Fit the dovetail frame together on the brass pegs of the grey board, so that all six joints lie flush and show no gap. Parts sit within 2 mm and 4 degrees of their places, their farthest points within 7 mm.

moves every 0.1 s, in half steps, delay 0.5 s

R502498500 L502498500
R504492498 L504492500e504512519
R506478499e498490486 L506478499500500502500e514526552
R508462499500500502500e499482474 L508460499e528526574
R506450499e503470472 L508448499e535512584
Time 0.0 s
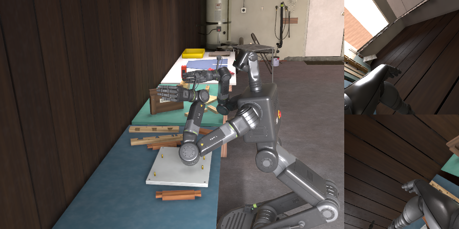C520 R527618744443490418418510556096t515488623i521606624m504606625r487607622l472604602e584688808 L484612652401490506502534594096t515512623i521394624m504394625r487393622l472396602e516684624

R504442498e503458476 L506442499e537496589
R502446500e502458478 L502446500e538488577
R502454500e508464481 L500454500e538482556
R500458500e510466483 L500458500e537480548
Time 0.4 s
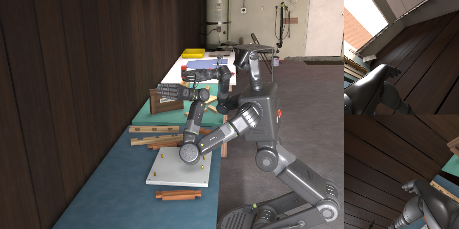C520 R527614744443490418418510556096t515488623i521606624m504606625r487607622l472604602e583685805 L485607652401489506502534594096t515512623i521394624m504394625r487393622l472396602e518688633

R500458498e510466483 L502458500e535476546
R500458500e510466483 L502458500e537474546
R500458500e510466483 L500458500e539472551
R500460500e508468481 L498460502e542470557
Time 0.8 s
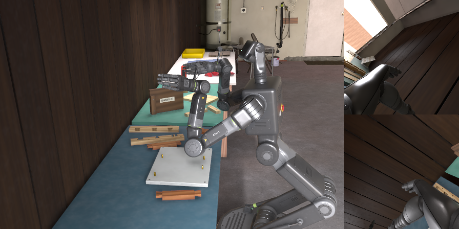C520 R528603744443489418418510556096t515488623i521606624m504606625r487607622l472604602e584677801 L485596652401489506502534594096t515512623i521394624m504394625r487393622l472396602e526685649

R500464500e508472479 L500464502e548472562
R500476502e514482479 L500476500e554478558
Re508494483 Le544488555
R500498500500500498500 L500498500
